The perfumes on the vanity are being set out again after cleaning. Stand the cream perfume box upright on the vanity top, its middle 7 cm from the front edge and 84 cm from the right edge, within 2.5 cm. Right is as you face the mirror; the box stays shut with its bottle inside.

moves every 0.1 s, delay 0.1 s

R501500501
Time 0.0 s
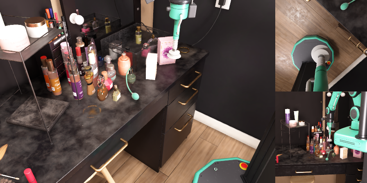C538 R529594420499600500491500600040e576462407

R501502500
R501507500e500507500
R500514501e501515500
R501520501e500521500
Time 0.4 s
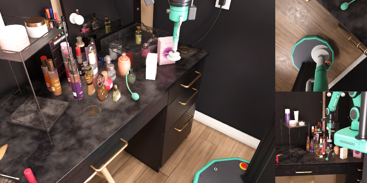C538 R529598420499600500491500600040e575466407

R500524501e498523501
R501525500e498523501
R500522500e500521500
R500520500e500521500
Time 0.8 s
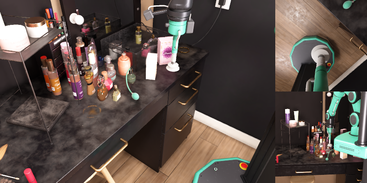C538 R529608420499600500491500600040e575476407

R500520501e500520500
R501519501e500519500
R501518501e501518500
R500518501e501519500
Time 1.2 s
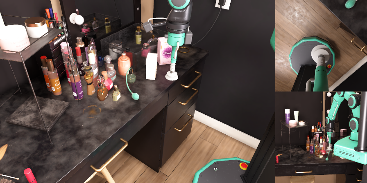C538 R529617420499600500491500600040e575484407

R500519501e501520500
R500518500e501519500
R501514500e503516499
R501508500e503510499
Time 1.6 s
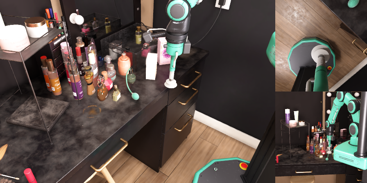C538 R529625420499600500491500600040e575493407

hold
hold
R501500501
hold
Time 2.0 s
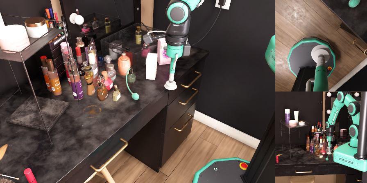C538 R529625420499600500491500600040e576493407

hold
R500500503500499502500
R498500508501497505500
R497499513503495509500
R497500517505493511500
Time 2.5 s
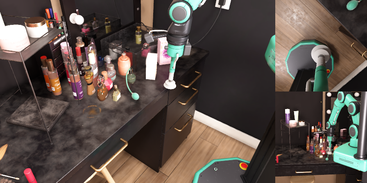C538 R528625423492600502487497599040e578493407

R497501520506492513500
R496501522508492514500
R496501523510492514500
R497503523510492514500e505502506
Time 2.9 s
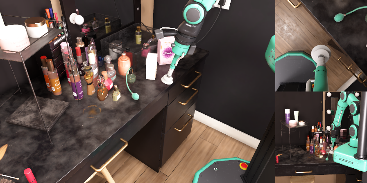C538 R527626433472595512477481596040e582492409

R498504523511492514500e501504509
R499504525512493513500e501509510
R500504525513494512500e499511510
R501505523514493511500
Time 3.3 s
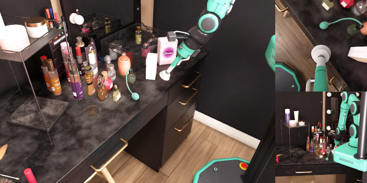C538 R526627443453585524473460588040e583495413

R501505522514492510500
R501506521513490510500
R502506520513489509500
R503506519513489509500
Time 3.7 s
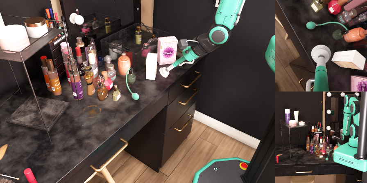C538 R527630452438572532468440573040e582503421

R503506519513489509500
R503507518513489508500
R503507518513489508500
R504507518513489508500
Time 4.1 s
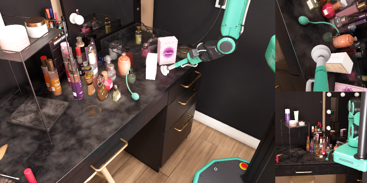C538 R528633460425557533465423553040e584515433

R505508518513489509500
R505508518513489509500
R505509518513490509500
R505509519513490509500
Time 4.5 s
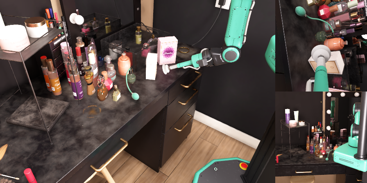C538 R531637468413541529468410531040e591529444

R505510519513491509500
R504510520513492510500
R504511520514492510500
R504511521514493510500
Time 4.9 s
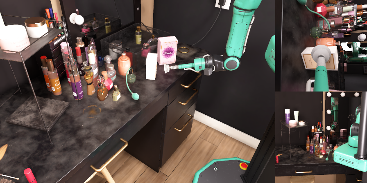C538 R533641477405522524479403507040e600547452

R504511521513495510500
R503511519513497510500
R501510516511499509500
R500508513508500506500
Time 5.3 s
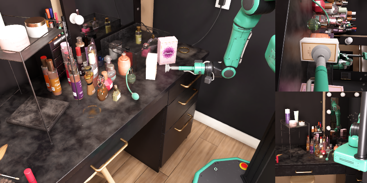C538 R534646485402504520493401488040e605566454

R500505508505500504500
hold
hold
hold
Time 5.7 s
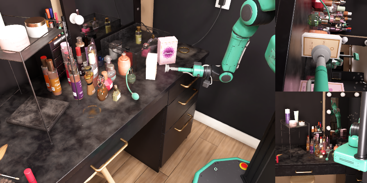C538 R535647487402499520497401483040e606571454

hold
R491499502500501500460
R482499504
R480499504
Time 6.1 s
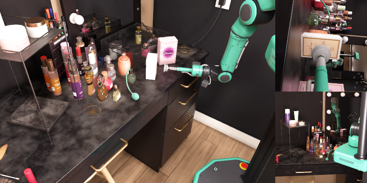C538 R531647488402499521497401483000e603571454

R483499503
R487499502
R490500502
R493500501
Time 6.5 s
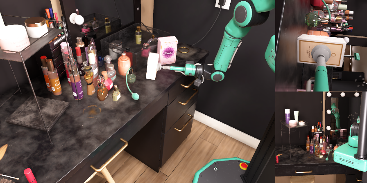C538 R525647490402499521497401483000e599572453

R494500501500500499500
R493501501
R494501501
hold
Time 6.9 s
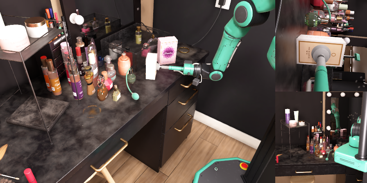C538 R523647490402500521496401483000e598572453

hold
hold
R502492498
R504482496
R506471494
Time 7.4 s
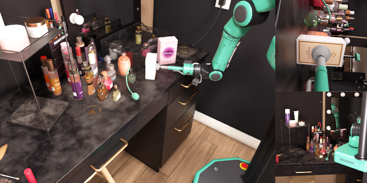C538 R524644489402500521496401483000e598567453

R507464490
R503459483
R497458475
R487465466
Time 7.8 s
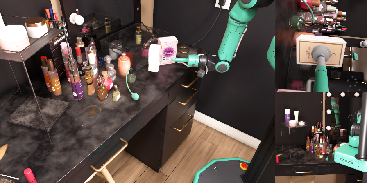C538 R526628483402501522495401484000e597548451

R477476460
R470488458
R467496458
R466500459
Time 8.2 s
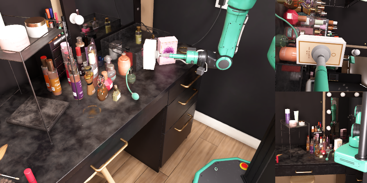C538 R516619465402500521496401483000e585541441

R465501459
R465501459
R465502459
R465502459
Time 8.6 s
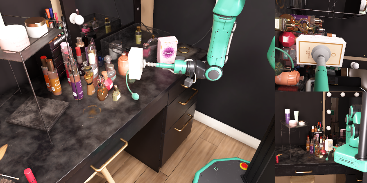C538 R501620447402500521496401483000e571541426

R465501459
R465501459
R465502459
R464503459
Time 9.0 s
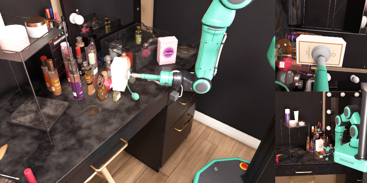C538 R485620429402500521497401484000e562543409

R466507459
R468514461
R470523464
R475532470
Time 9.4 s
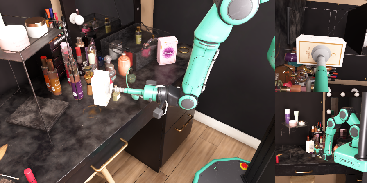C538 R471625411402499521497401484000e557551395

R481537477
R488536485501500499500
R493530491
R495522495
